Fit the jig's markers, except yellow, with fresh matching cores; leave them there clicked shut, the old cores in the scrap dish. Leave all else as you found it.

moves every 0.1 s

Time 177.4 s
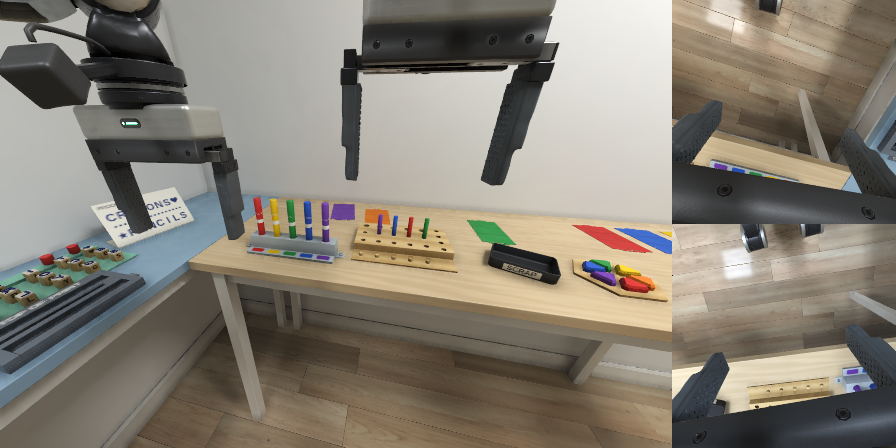C525 R516510298500600500401500513110e571471254 L454528307500600500401500512110e399482261 E508525

hold
R500498500 L500498500
R500495500e500495500 L500494500e500495500
R500489500e500488500 L500489500e500489500
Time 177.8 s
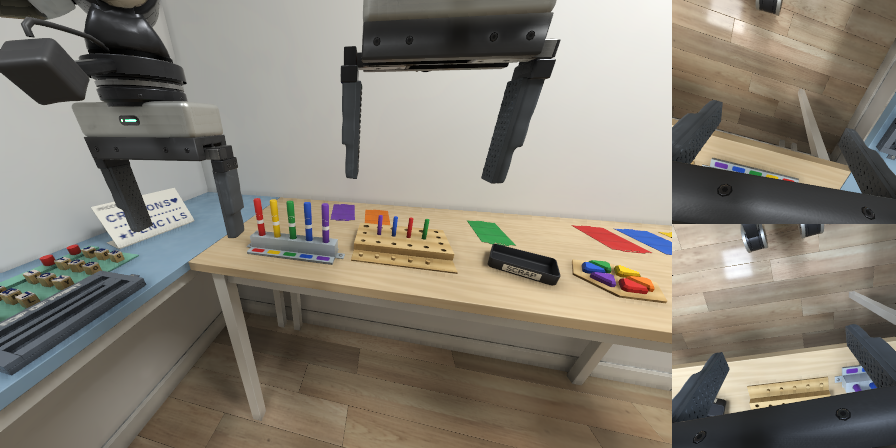C525 R516509298500600500401500513110e571472254 L454527307500600500401500512110e399483261 E508525

R500484500e500483500 L500485500e500483500
R500480500e500480500 L500481500e500480500
R500476500e499479500 L500475500e501478500
R500474500e499479500 L500474500e501478499
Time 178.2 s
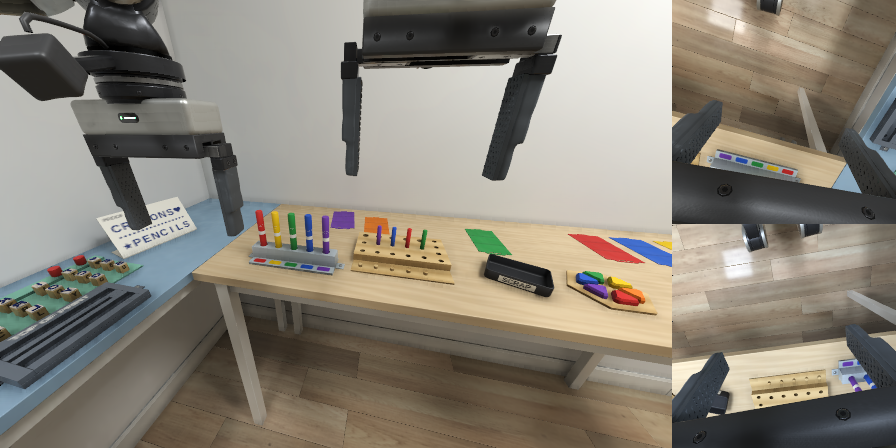C525 R516508298500600500401500513110e571472254 L454526307500600500401500512110e399483261 E508525

R500477500e499479500 L500478500e501479500
R500480500e500479500 L500480500e500479500
R500480500e501479500 L500480500e500479500
R500479500e500479500 L500479500e500479500
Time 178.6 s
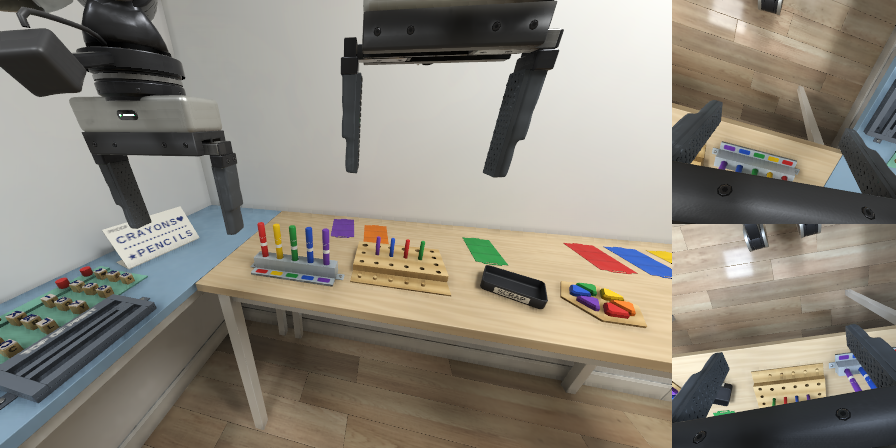C525 R516508298500600500401500513110e571472254 L454526307500600500401500512110e399483261 E508525

R500479500e500479500 L500479500e500479500
R500479500e500479500 L500478500e500479500
R500480500e500479500 L500480500e500479500
R500480500e500480500 L500480500e500479500
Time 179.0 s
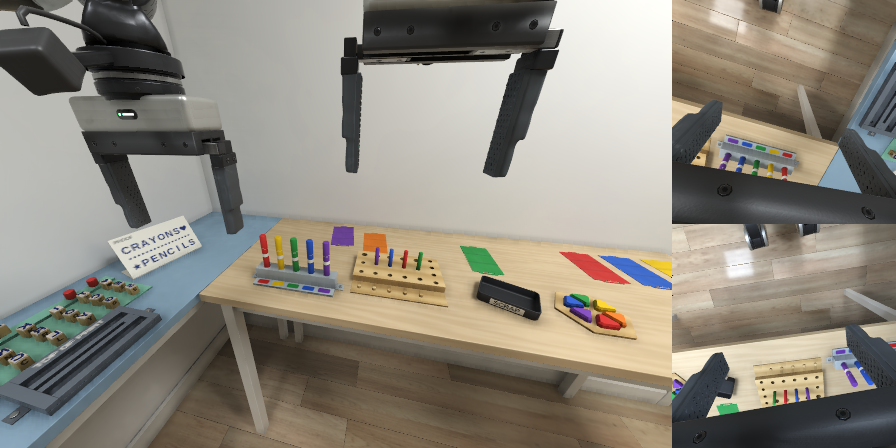C525 R516508298500600500401500513110e571472254 L454526307500600500401500512110e399483261 E508525

R500479500e500480500 L500480500e500480500
R500480500e500480500 L500480500e500480500
R500481500e500480500 L500481500e500480501
R500480500e500480500 L500480500e500480500
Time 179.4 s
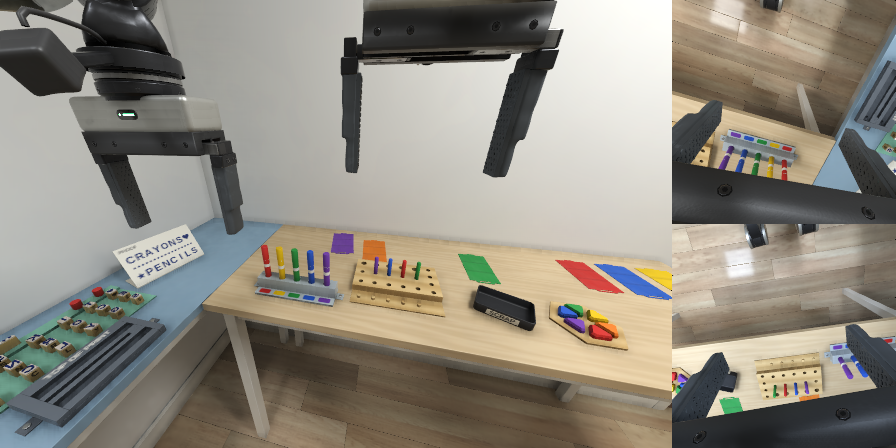C525 R516508298500600500401500513110e571472254 L454526307500600500401500512110e399483261 E508525

R500480500e500480500 L500480500e500480500
R500480500e500480500 L500480500e500480500
R500480500e500480500 L500480500e500480500
R500481500e500480500 L500481500e500480500
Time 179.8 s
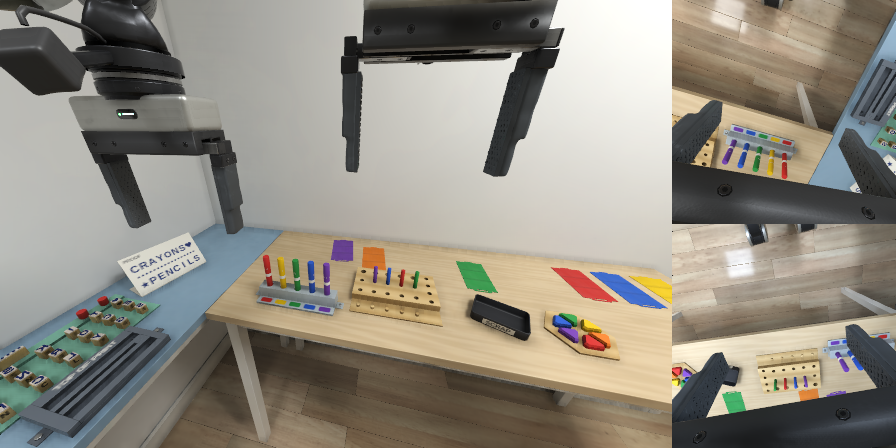C525 R516508298500600500401500513110e571472254 L454526307500600500401500512110e399483261 E508525

R500483500e501480500 L500483500e499481501
R500487500e502481500 L500486500e498482501
R500492500e502487501 L500491500e499488501
hold
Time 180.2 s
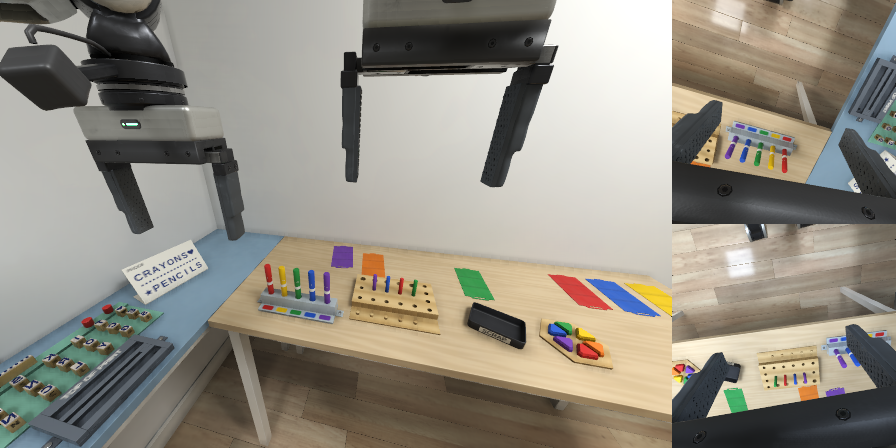C525 R516510298500600500401500513110e571472254 L454528307500600500401500512110e399483262 E508525

R500499500
hold
hold
hold
B499500499
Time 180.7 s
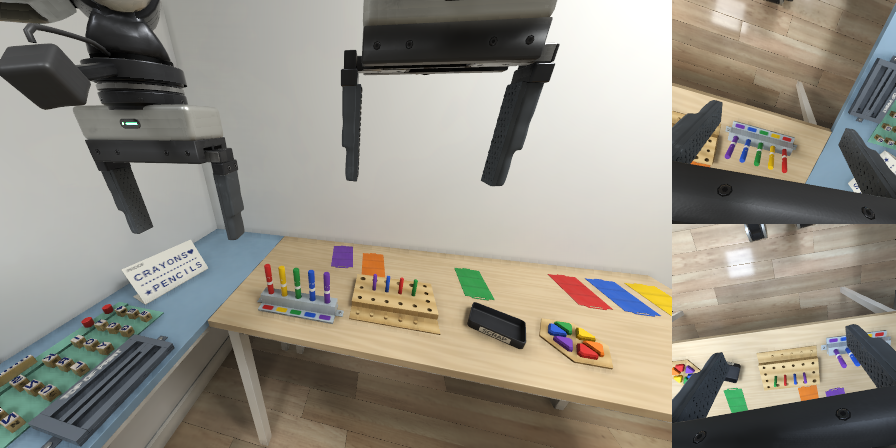C525 R516510298500600500401500513110e571472254 L454528307500600500401500512110e399483261 E508525

B496500490
B490500474
R501499499 L501499499 B483501457
L502499499 B477501444
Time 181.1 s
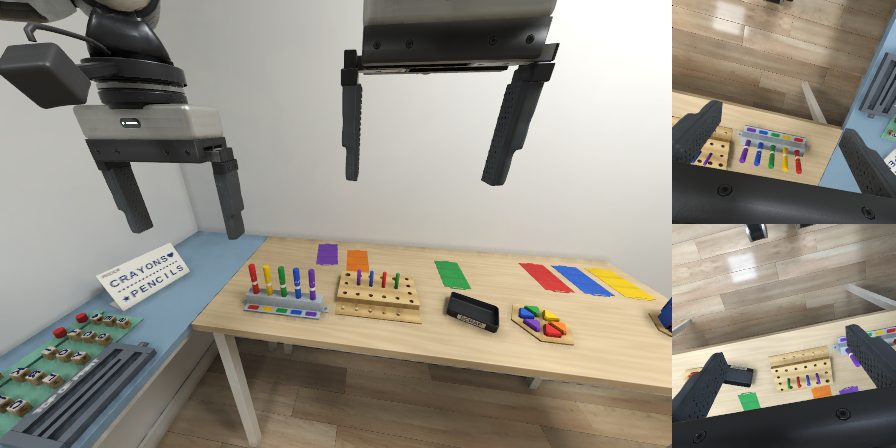C525 R517510298500600500401500513110e571471257 L454528307500600500401500512110e398482260 E508525

B474501436
B474501434
B475502437
B478502446
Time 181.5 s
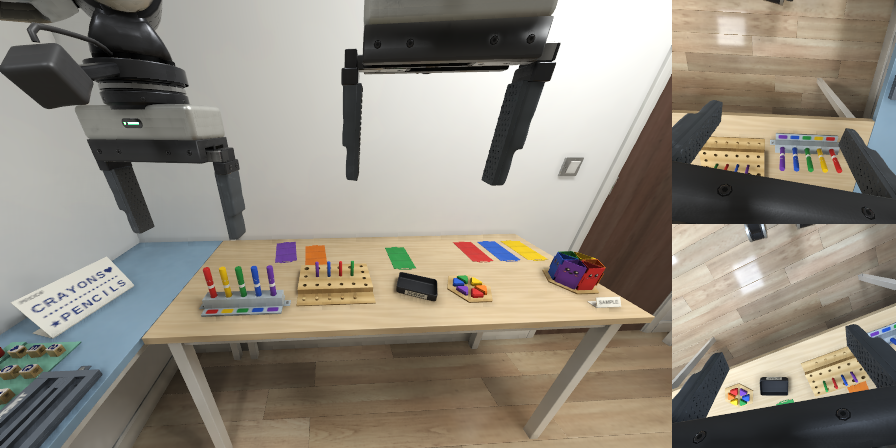C525 R517510298500600500401500513110e571471257 L454528307500600500401500512110e398482261 E508525

B484501458
B490500474
B498500489
L499501500 B508500491
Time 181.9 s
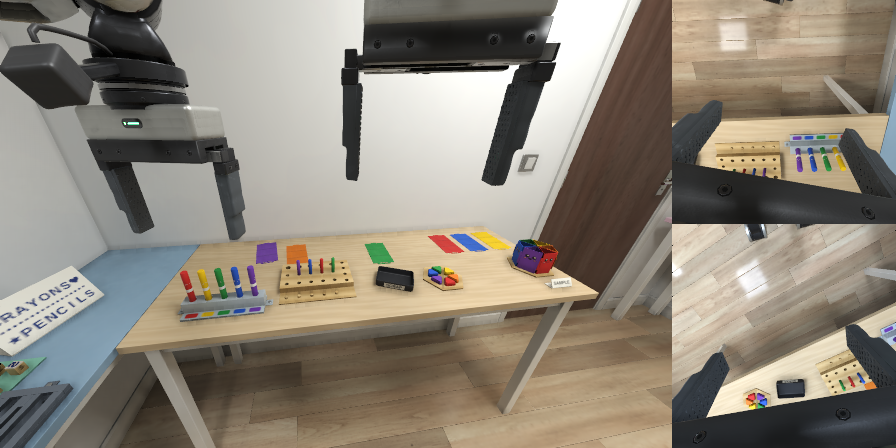C525 R517510298500600500401500513110e571472254 L454527307500600500401500512110e399482261 E508525

B519500479
L501501503 B529499463
L502500503 B538498450
B545497440
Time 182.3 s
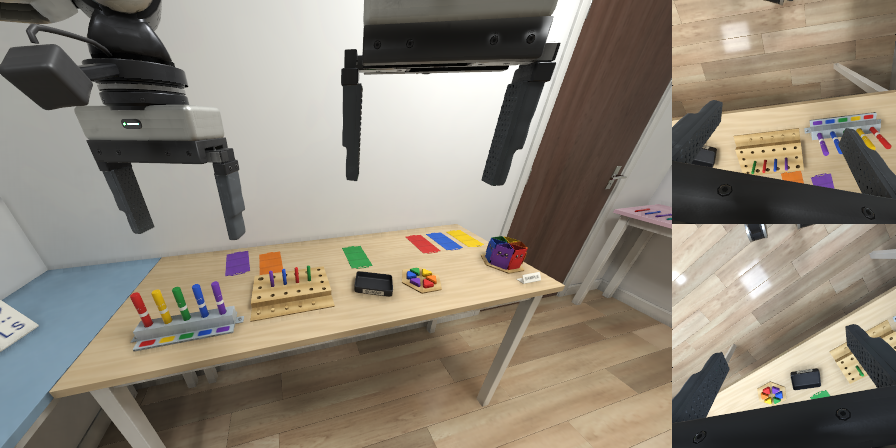C525 R517510298500600500401500513110e570472253 L454528307500600500401500512110e398482257 E508525

L501500501 B551497433
B555497428
B556496427
R501500500 B555496428
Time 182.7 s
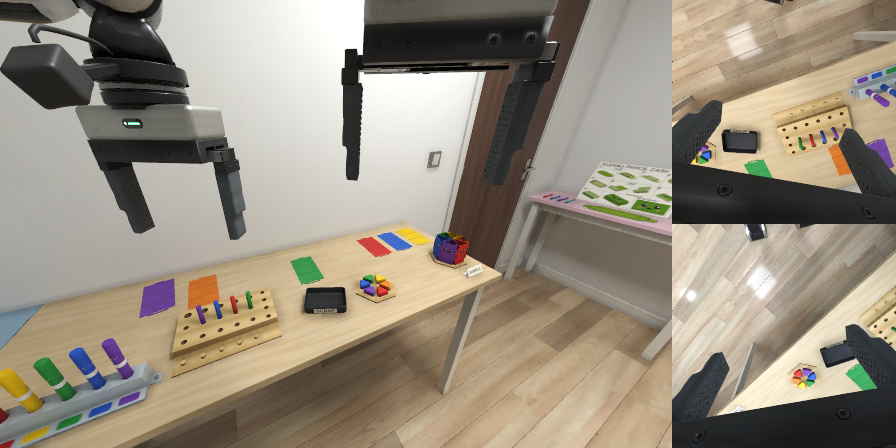C525 R517510298500600500401500513110e570471253 L455528307500600500401500512110e398482256 E508525

B551497433
B546497440
B538498450
B529499461
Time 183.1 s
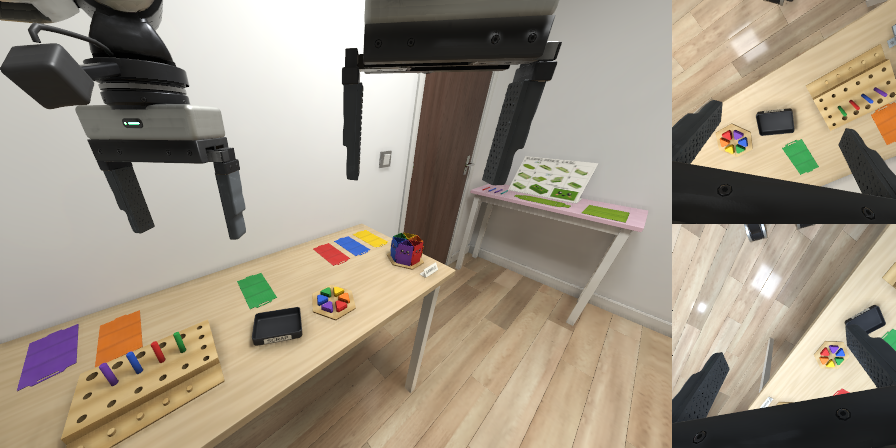C525 R517510298500600500401500513110e570471253 L455528307500600500401500512110e398482258 E508525

B519499475
B508500490
R498499499 L498499498 B502500503
B502500513
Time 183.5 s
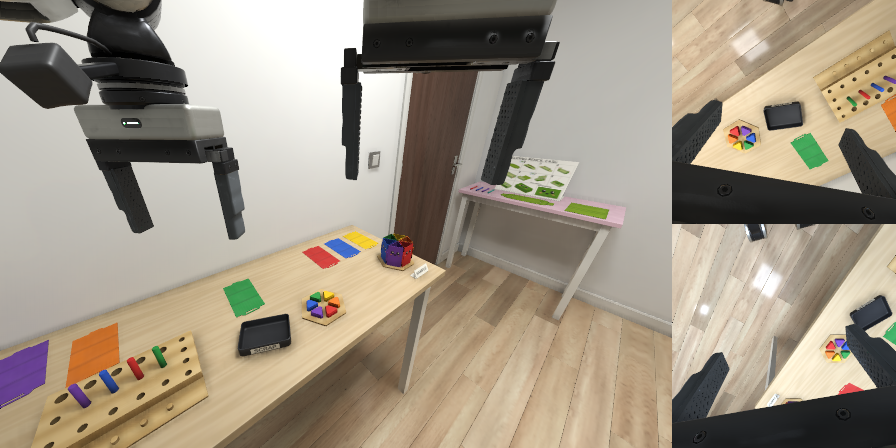C525 R516509298500600500401500513110e571472254 L454527307500600500401500512110e399482262 E508525

R499500500 B505500522
B507501531
B510501539
L499500499 B512500548
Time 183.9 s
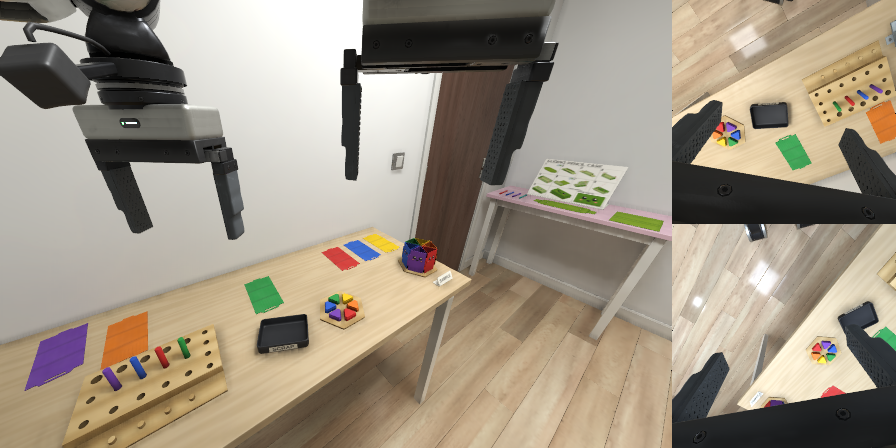C525 R516510298500600500401500513110e572472252 L454528307500600500401500512110e400482263 E508525

R499500500 B513500555
L500500500 B514501562
B516501568
B517501573
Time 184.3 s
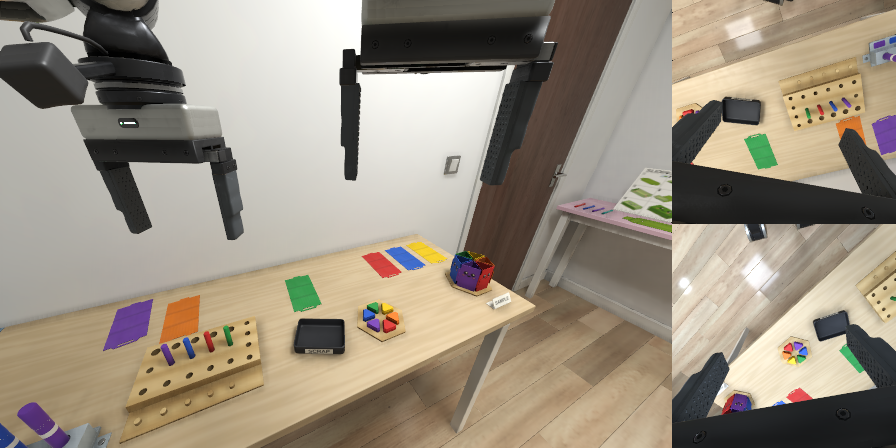C525 R516510298500600500401500513110e572472251 L454528307500600500401500512110e400483263 E508525

B518501576
R500500500 L500500500 B519501579
B519502581
B519502581
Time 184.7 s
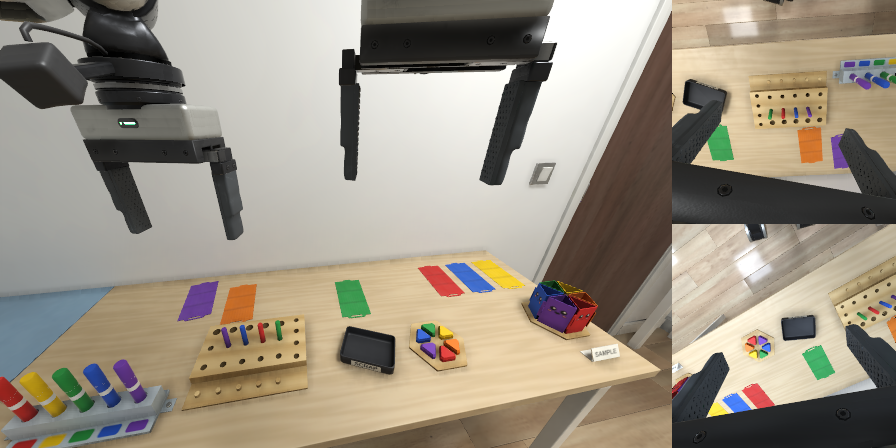C525 R516510298500600500401500513110e572471251 L454528307500600500401500512110e400483263 E508525

B519501581
B518501579
B517501576
B517501572
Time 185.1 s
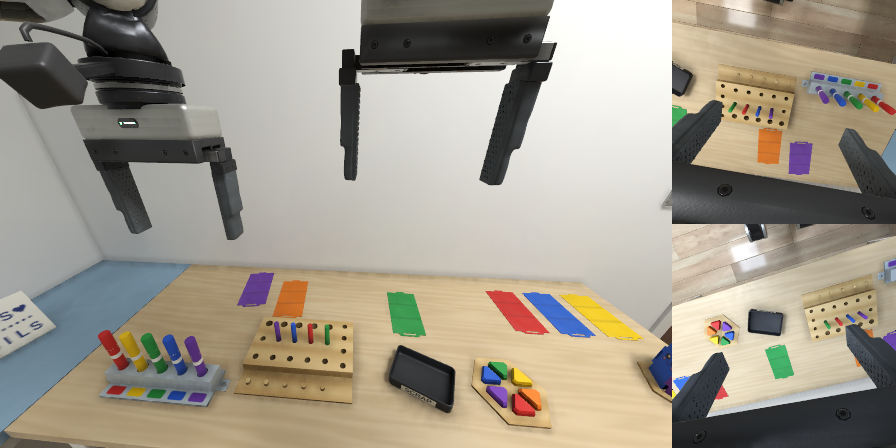C525 R516510298500600500401500513110e572471251 L454528307500600500401500512110e400483263 E508525

B516501567
B514501561
B512501555
B511501547
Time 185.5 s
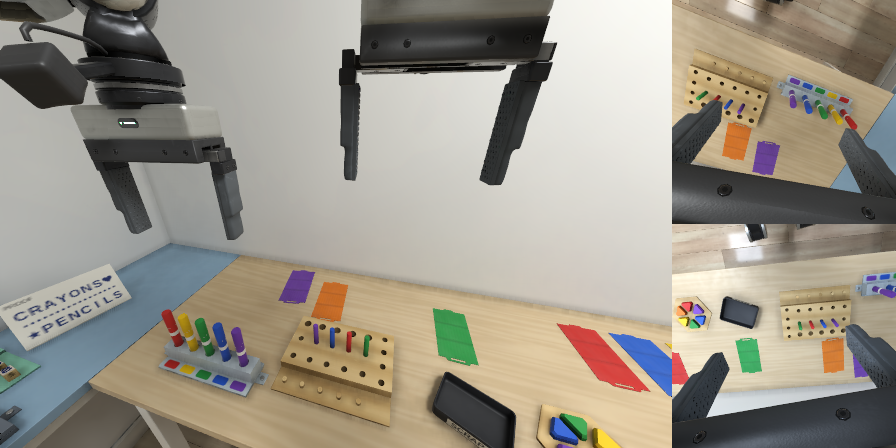C525 R516510298500600500401500513110e572471252 L454528307500600500401500512110e399483262 E508525

B509500539
B507500530
L501500500 B505500521
B503500511
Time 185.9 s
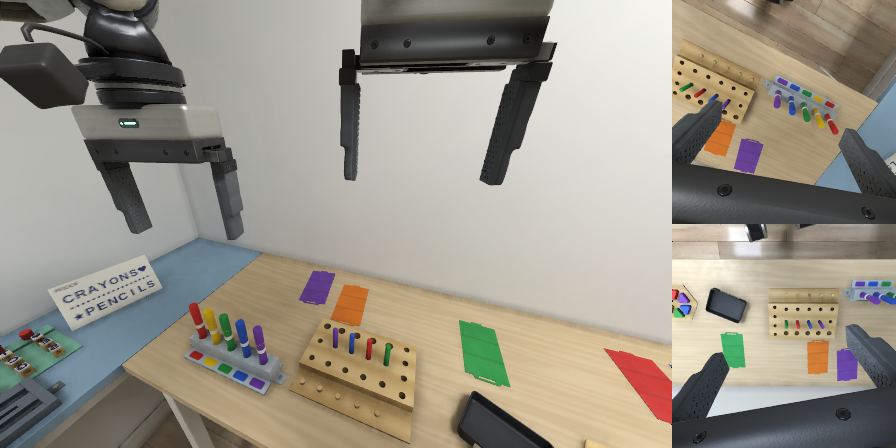C525 R516510298500600500401500513110e571471254 L454528307500600500401500512110e399483262 E508525

R501500500 L501500500
hold
hold
hold
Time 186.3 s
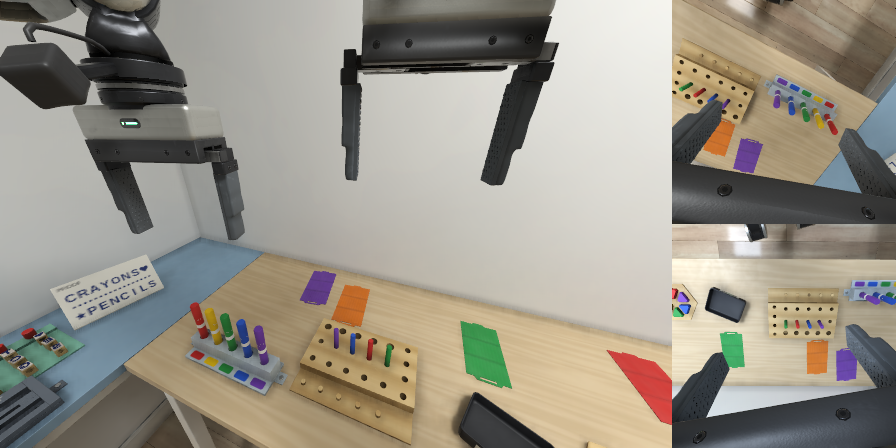C525 R516510298500600500401500513110e571472254 L454528307500600500401500512110e399482261 E508525

hold
E499506
E495526
E490549
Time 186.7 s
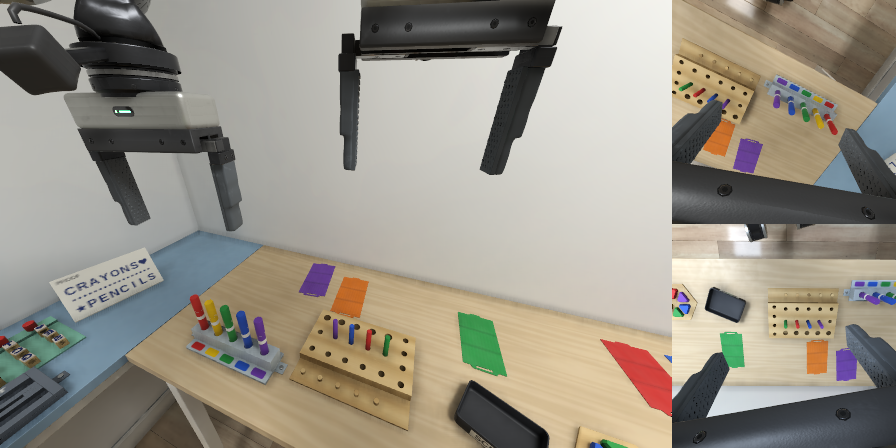C528 R516508299500600500401500512110e571470255 L453526307500600500401500511110e398481261 E507528

E488562
E490552
hold
hold
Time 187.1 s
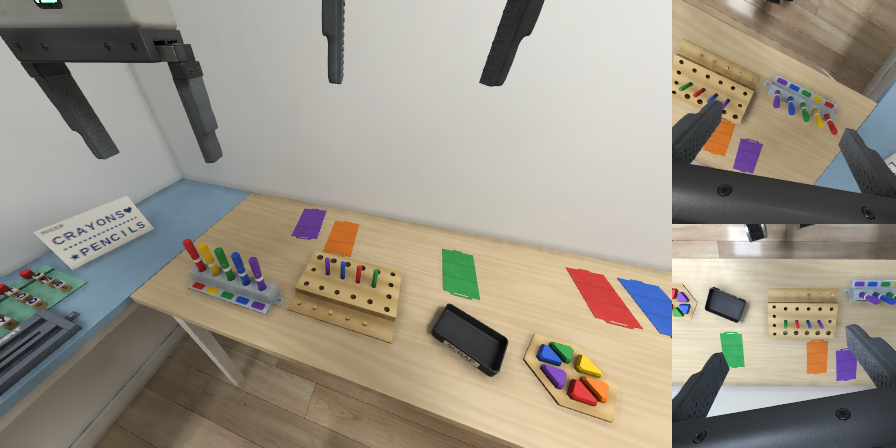C540 R513503302500600500400500508110e570465260 L450521307500600500400500508110e397476259 E505540

hold
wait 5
L499501501
L497503503501500499500
L494505506502499499500
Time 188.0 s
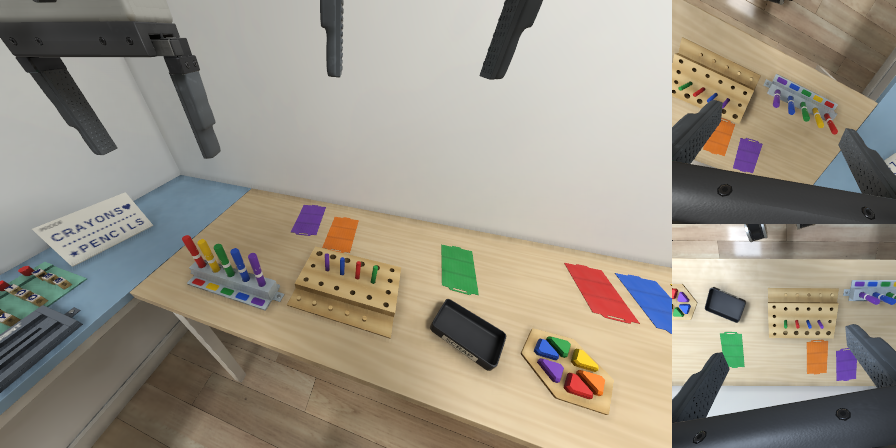C541 R513503302500600500400500508110e569465260 L450522307500600501400500507110e396477259 E505540

L492506508503499499500e496501495
L491508509504499499500e495501493
L488509510504499498500e493504493
L485511513505499498500e491506493
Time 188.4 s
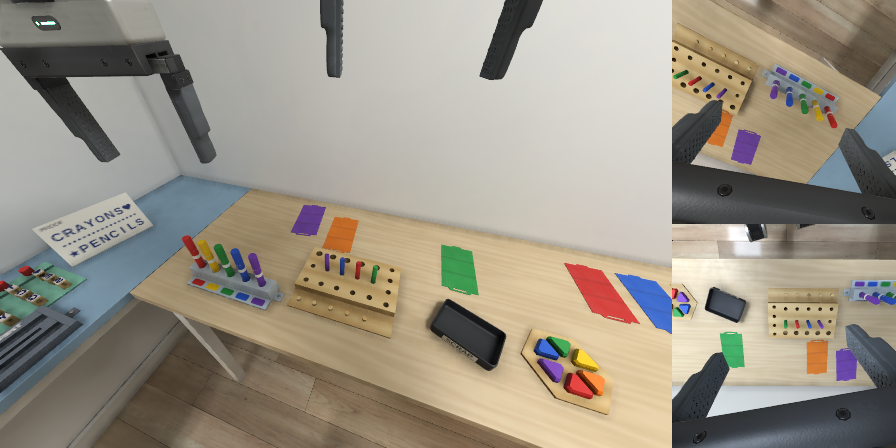C541 R513503302500600500400500508110e569465260 L445525311502600506400502506110e394478257 E505540

L484514514505499498500e490506493
L482516515506499498500e489507492
L480518515507500497500e488509490
L479520515507501497500e487511490
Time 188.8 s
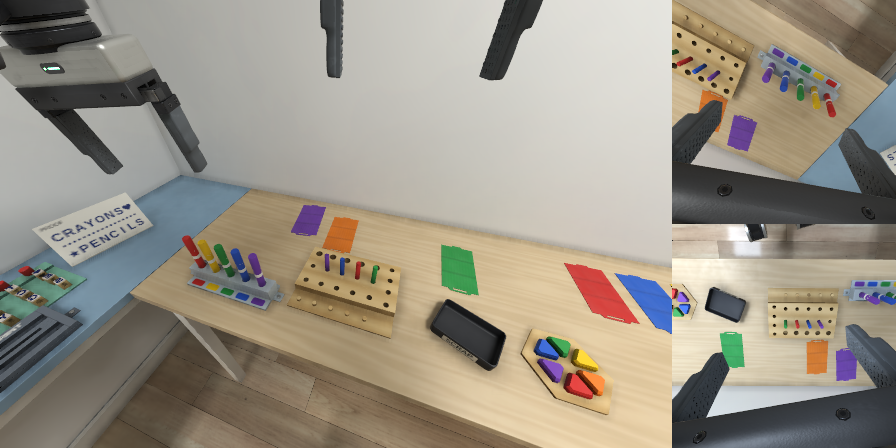C541 R513503302500600500400500508110e570465260 L437532318506599515400505505110e389481253 E505540

L478522514507501497500e487512490
L478524514508501497500e486514490
L478527513508503498500e486515490
L480530512509504498500e486517490
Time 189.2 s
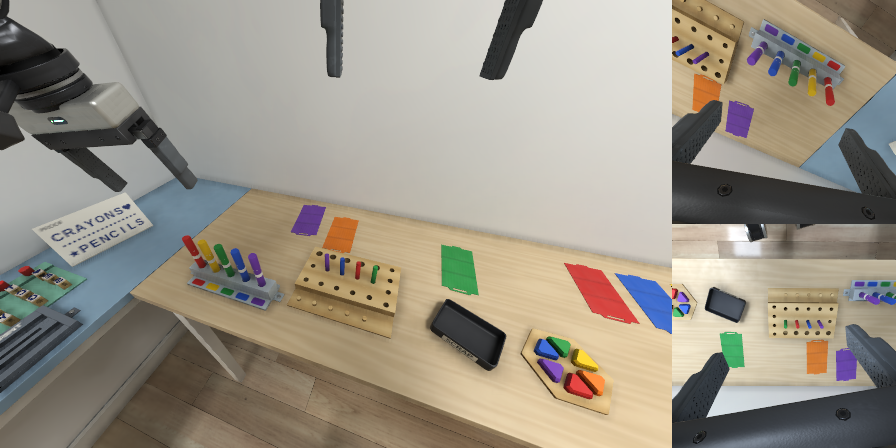C541 R513503302500600500400500508110e570465260 L428543324511596525401509509110e383487249 E505540

L482532510509505497500e486519489
L485534507509506497500e486520490
L488536505509507498500e486522491
L490538503509509500500e487523492
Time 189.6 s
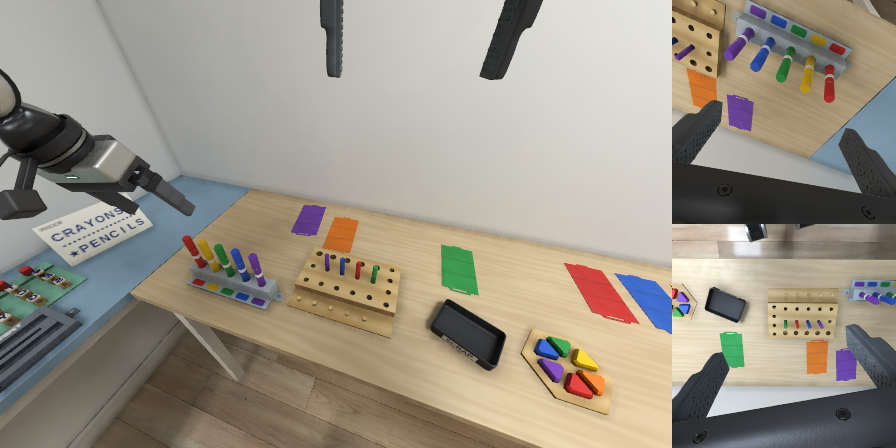C541 R513503302500600500400500508110e570465260 L421558327518591537402511519110e377496244 E505540

L490540500508512502500e488524492
L488542497508514506500e490524493
L485544494507516511500e490524493
L482545492506519517500e492524497
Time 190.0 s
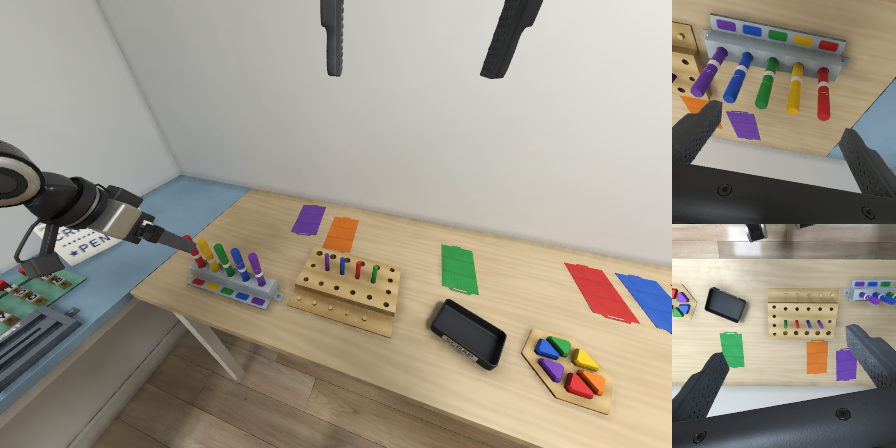C541 R513503302500600500400500508110e570465260 L416576326518588544408499540110e372507242 E505540

L478543491505520521500e494522498
L476540490504521523500e495521497
L476536491503521525500e496520499
L477533491503521526500e497519500
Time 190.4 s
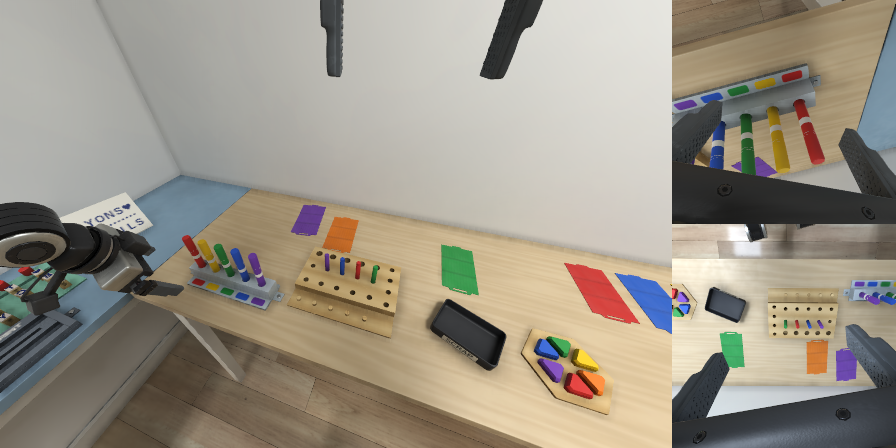C541 R513503302500600500400500508110e570465260 L406593322503589546431469565110e370516241 E505540

L479530493502522527500e497518501
L482526495502523527500e498519502
L486523496502523526500e499519503
L491518498503524525500e498516501
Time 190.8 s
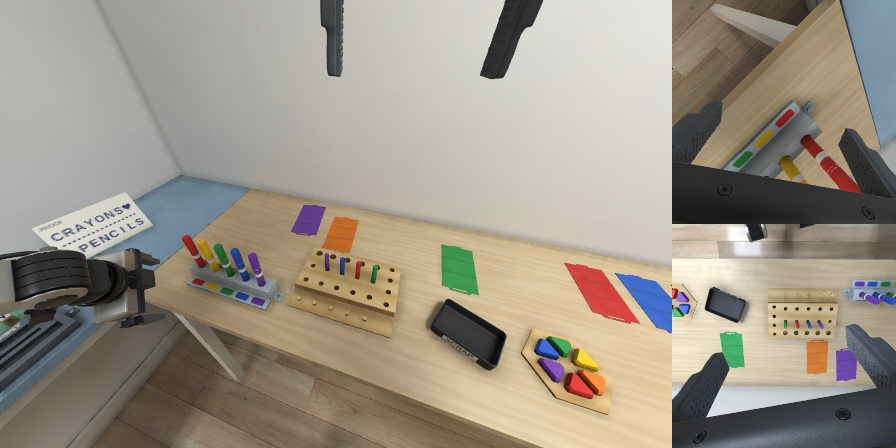C541 R513503302500600500400500508110e570465260 L399605319485585551474447581110e369524241 E505540

L496516499504524525500
L501513501504525525500
L506510502504525524500
L510507503505524523500
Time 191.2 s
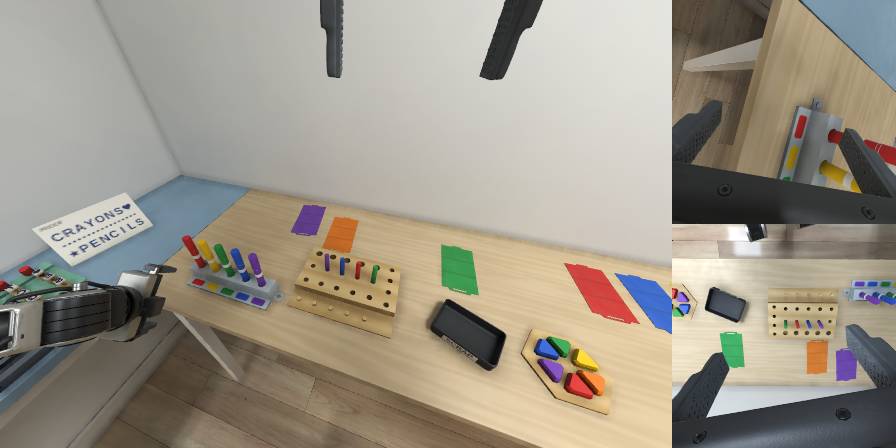C541 R513503302500600500400500508110e570465260 L399611320477574563526443578110e369531243 E505540

L514505503506524522500
L518502503507524521500
L522499503508523520500e501512507
L525497502509522518500e502510508
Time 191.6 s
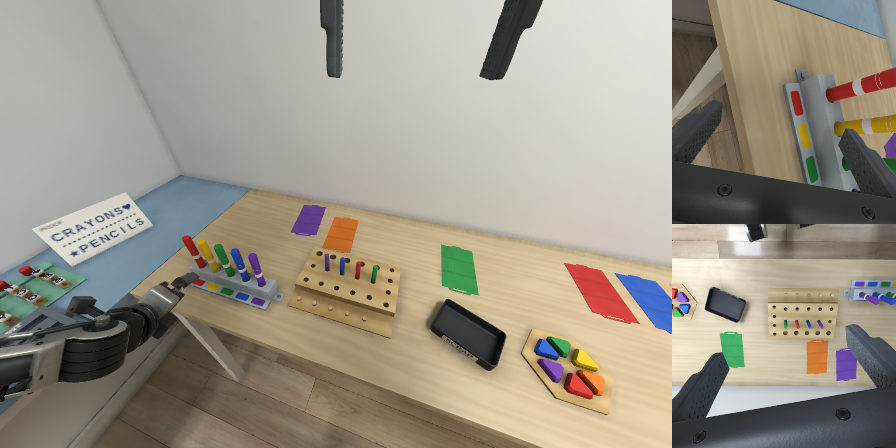C541 R513503302500600500400500508110e570465260 L406613321480561577566451557110e370537245 E505540

L528494502510523519500e503510509
L529495498509521517500e503510508
L529494497509519515500e503509508
L529492497510519514500
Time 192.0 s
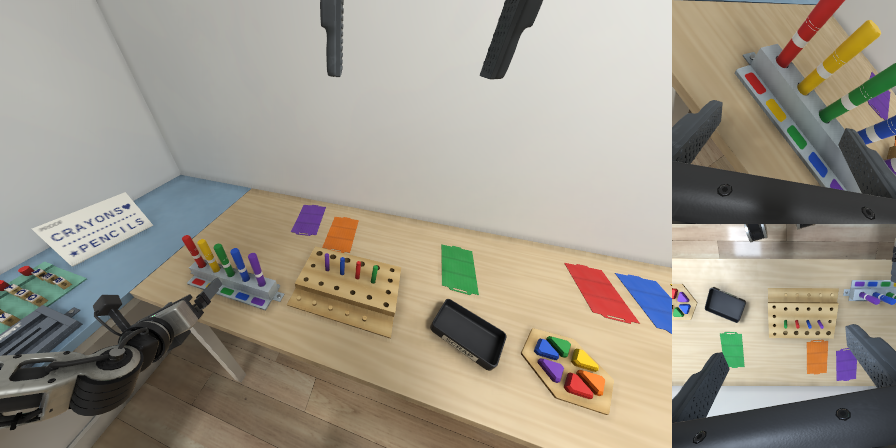C541 R513503302500600500400500508110e570465260 L419610321492545589591466525110e371541249 E505540

L529491495511518513500
L528491493510516511500
L527491493510514509500e503506508
L525491492510513509500e502504508
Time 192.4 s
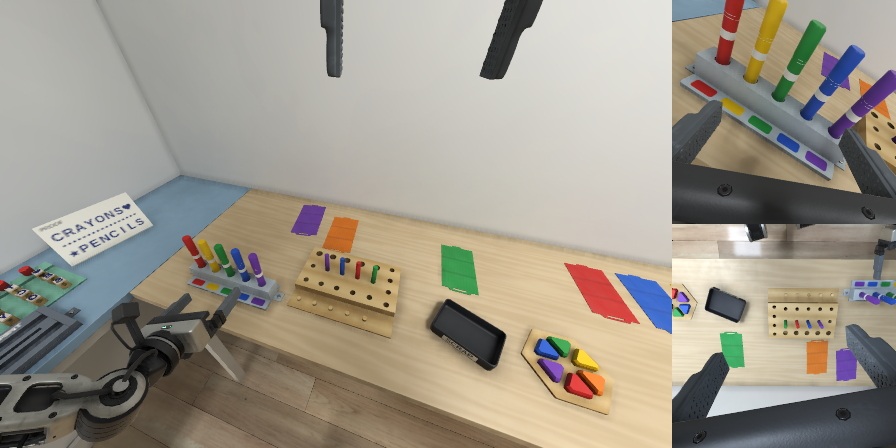C541 R513503302500600500400500508110e570465260 L431606318508531595598481498110e372544251 E505540

L523490492509512508500e502503506
L521491491508511506500e502503505
L519492492508510505500
L516493493507508504500
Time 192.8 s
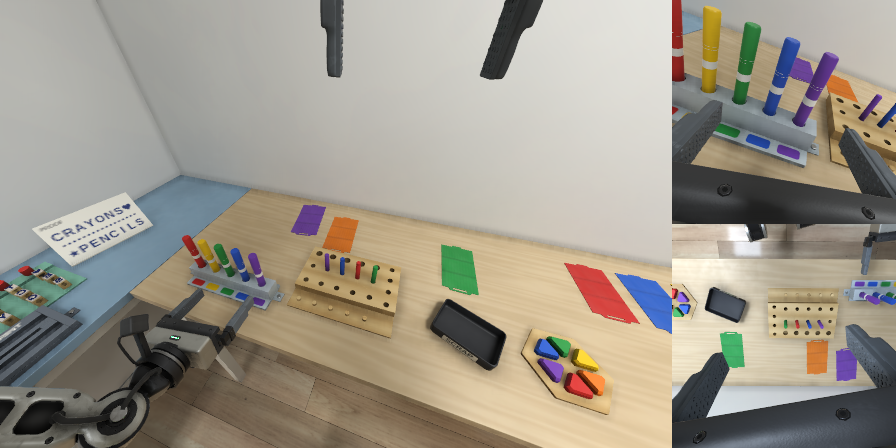C541 R513503302500600500400500508110e570465260 L440602314522520595598493479110e373546253 E505540

L513494493505507504500
L511495494504506503500
L508496495504504502500
L505497497503502501500e501500505
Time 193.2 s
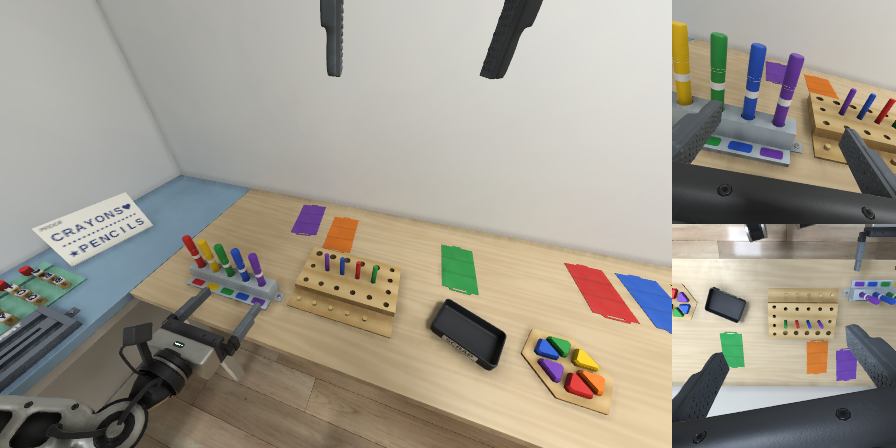C541 R513503302500600500400500508110e570465260 L445600312529515594596499471110e373547253 E505540

L503499499501501501500
hold
hold
hold
R500501502500501500500
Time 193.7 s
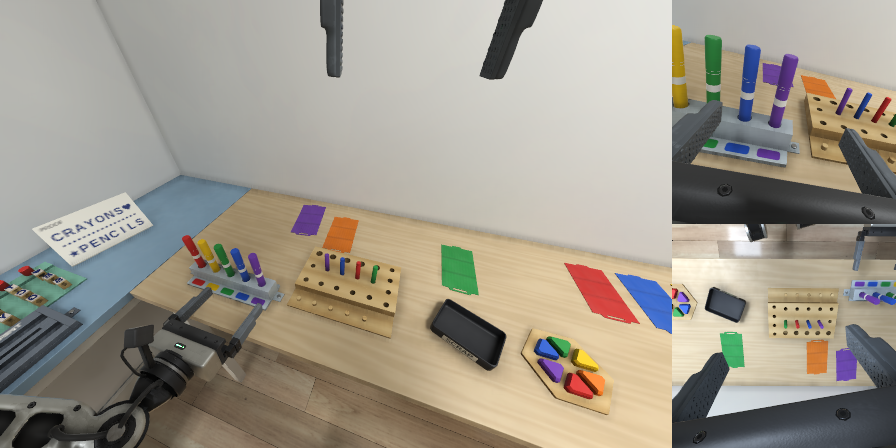C541 R513503302500600500400500508110e570465260 L446600311530514594595500470110e373547255 E505540

R499506507500504500500
R497515515500509499500e498507514
R495525523500515499500e497513523 L499500500
R493534530500520499500e495519529
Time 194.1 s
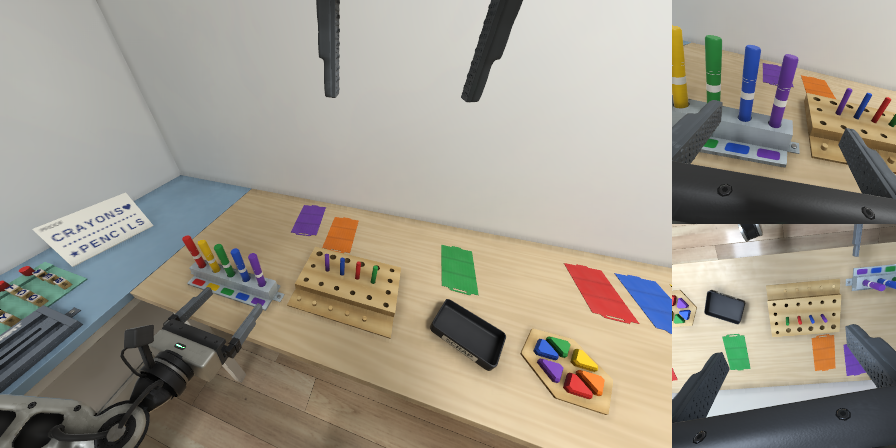C541 R511510308501600500402501521110e568468266 L446600312530514594595500470110e373547255 E505540

R492542534500523499500e493524533 L500500500
R490549535501526499500e493529535
R488554534501527500500e493533535
R487557530501527500500e492536533
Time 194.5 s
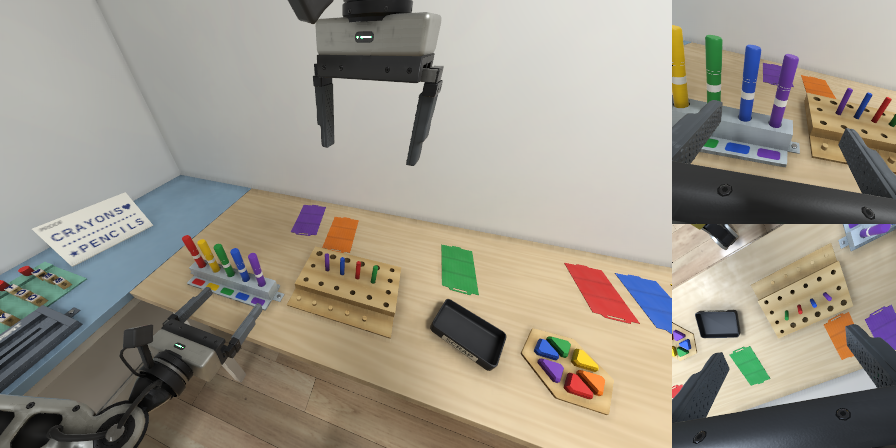C541 R507530322502600500417502555110e565480281 L446599311530514594595500470110e373547255 E505540

R487557525501526500500e492537529
R486553520501524501500e493536524
R487547514501521501500e494532519
R490538509501516501500e495526514
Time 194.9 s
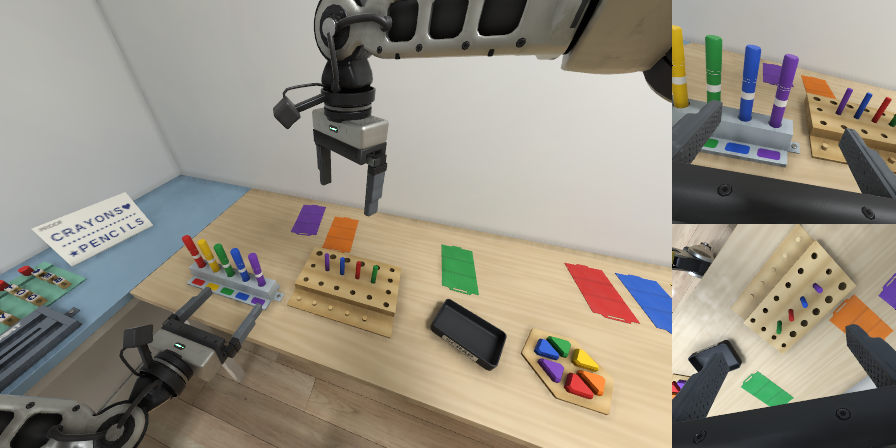C541 R501553331501600500442501581110e561496292 L446599311530514594595500470110e373546254 E505540

R492526506500511501500e497519509
R496514503500506501500
R498505501
hold
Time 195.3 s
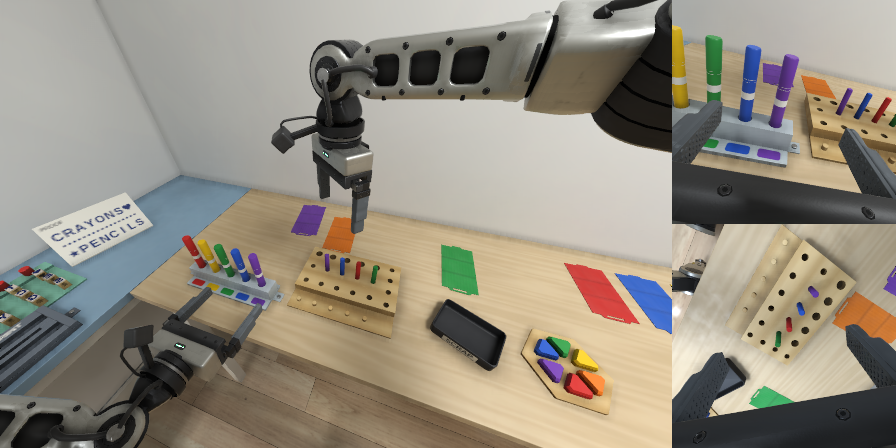C541 R499561333500600500451500587110e560501295 L446600311530514594595500470110e373547255 E505540

hold
R501502500500500500460
R501512500500500500460
R501523500500501500460
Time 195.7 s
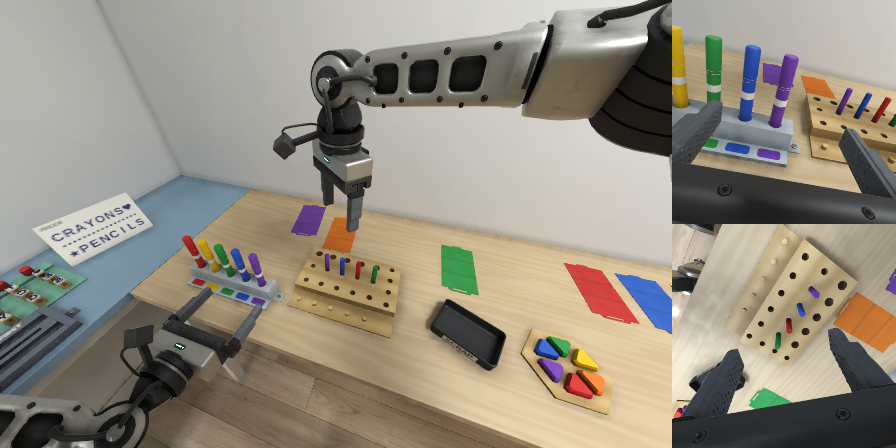C541 R499564333500600500451500587070e560502295 L446600311530514594595500470110e373547255 E505540

R500528500500501500460
R500526500500500500462
R500516499
hold
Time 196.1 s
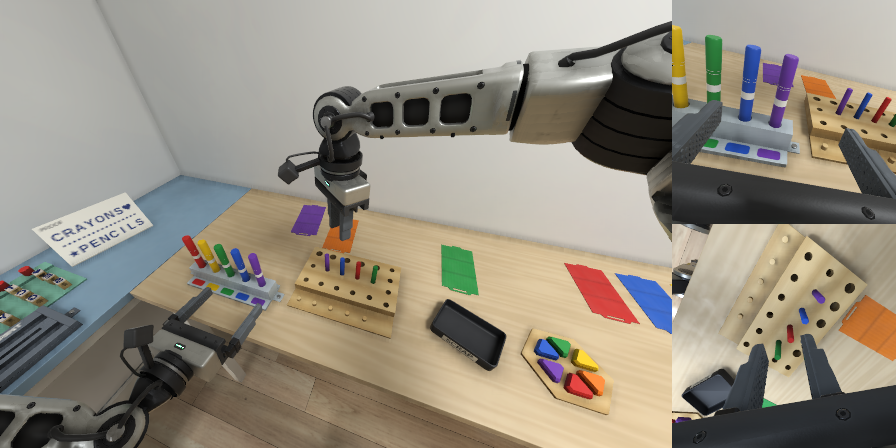C541 R499573333500600500452500587032e561507297 L446600311530514594595500470110e373547255 E505540

R500500500
hold
hold
R500500500
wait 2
L502504507500500500460
L505508516500500500460
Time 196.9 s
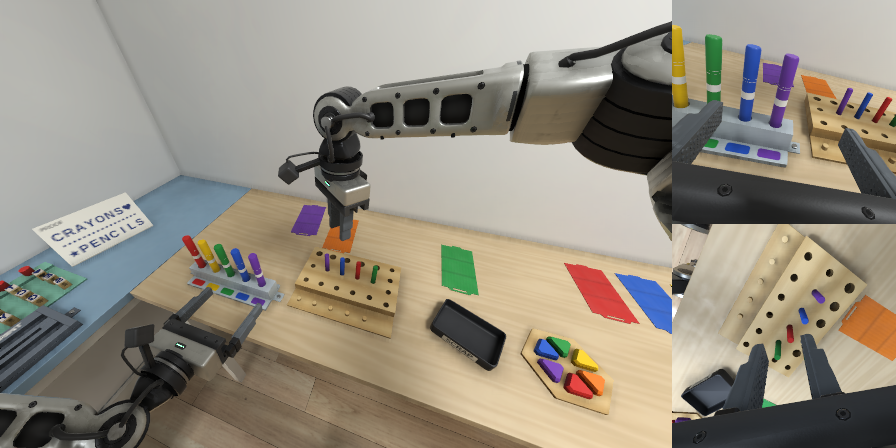C541 R499573333500600500451500587032e561507297 L446600313530514594595500470096e374547255 E505540

L507512523500500500460
L508514527500500500461
L508515529
L508514529
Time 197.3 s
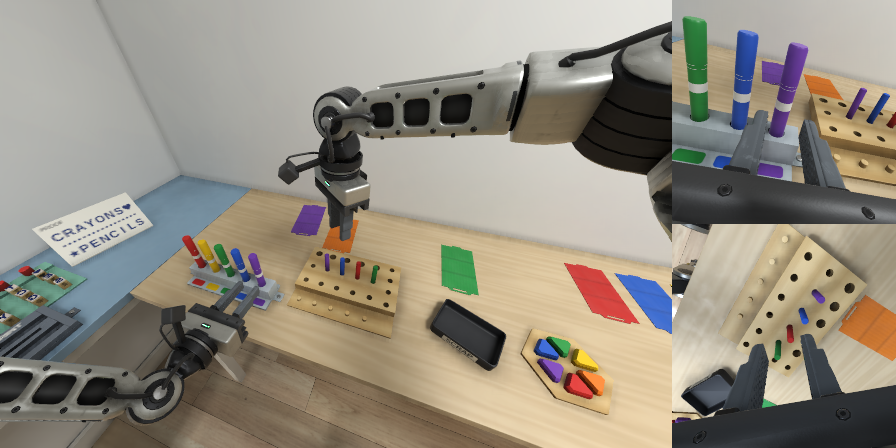C541 R499573333500600500452500587032e561507297 L449606324530514594595500470031e378553263 E505540

L508509527
L508503524
L506500519
L505499515
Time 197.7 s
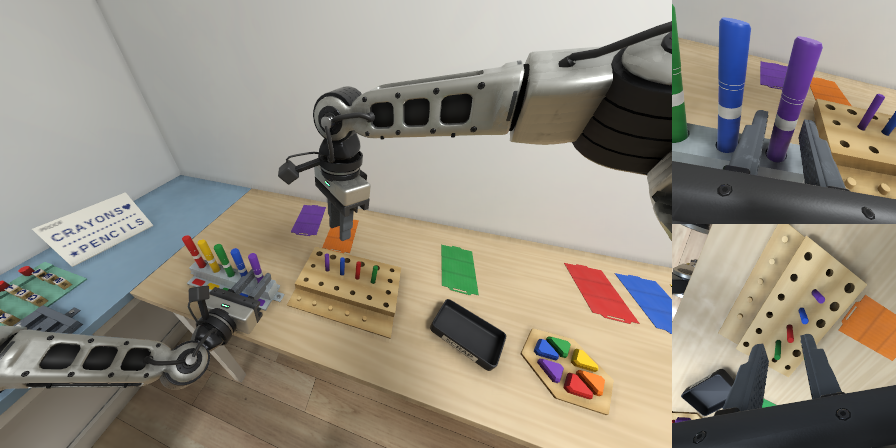C541 R499573333500600500452500587032e561507297 L453608334530514594595500470031e382555268 E505540

L503500508
hold
hold
L499500500
L499500500500501499469
